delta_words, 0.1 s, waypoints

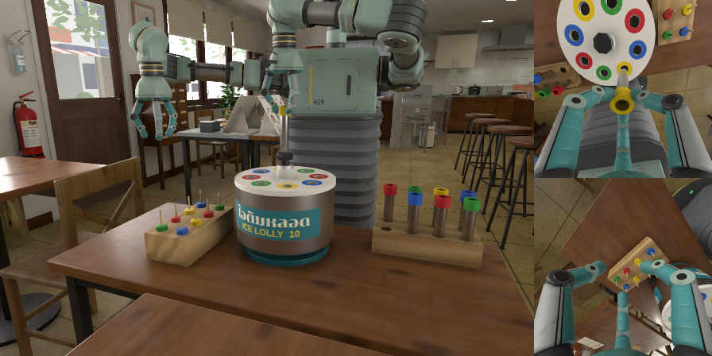R -300 121 954, 0 100 -1, 99 -1 -11, 56, tips 0 -36 147, 31 18 147, -31 18 147. L 46 57 940, 0 100 0, -100 0 5, 25, tips 0 21 146, 19 -10 146, -18 -10 146. Base. Camera 1129, 0 25 97, 100 1 0

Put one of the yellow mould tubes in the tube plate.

R right 1 up 1 tipaway 1 open 1t500500499i499499499m501500500 L left 1 down 8 away 1 tipaway 0 close 14t500487494i481511490m518508491 B501500500
